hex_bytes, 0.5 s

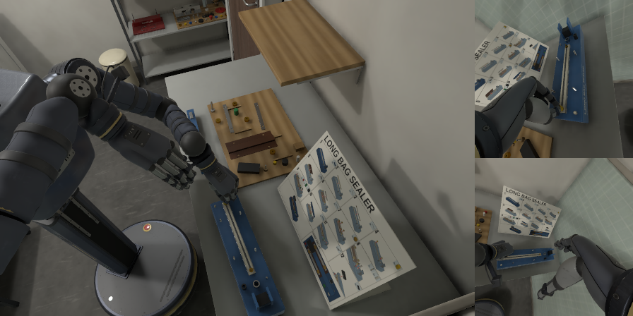R -192 493 348, 0 100 0, 95 0 -30, 96, tips 15 -12 123, 21 106 124, 4 106 125, -13 107 122, -28 104 102. L -108 825 449, 0 100 0, -77 0 64, 0, tips 16 -40 123, 17 -52 124, 6 -43 74, -10 -40 66, -22 -39 59. Camera 931, -6 80 60, 100 8 0

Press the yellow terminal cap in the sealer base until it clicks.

8008008008008008000008008008008008008008008008008008008008008008008018028BA800800800FFF80877E7D48198897CA8028007C38058007BD8088017D9
